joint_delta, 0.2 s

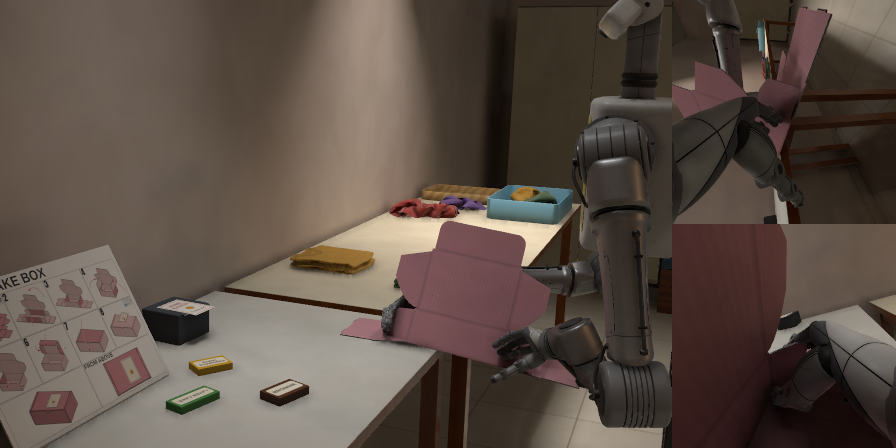R joints -1 27 -25 104 79 -22 2, 532 -106 813, 14 87 -47, 96 1 29, 43, tips 14 22 133, 26 81 135, 6 83 135, -11 88 131. L joints -12 27 -75 110 -66 -36 14, 275 -27 789, 79 2 -61, -12 98 -13, 104, tips 9 10 133, 25 -117 132, 10 -119 134, -11 -113 132. Torso joints 799. Base. Camera -40 1653 1429, 38 -90 -19, -92 -40 2

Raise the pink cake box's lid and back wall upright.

R496493499498512515477501t499497501i499497500m500498500r499500500 L504500495504514494483500t500500501i511489495m498504501r500500500 T499 B500500499
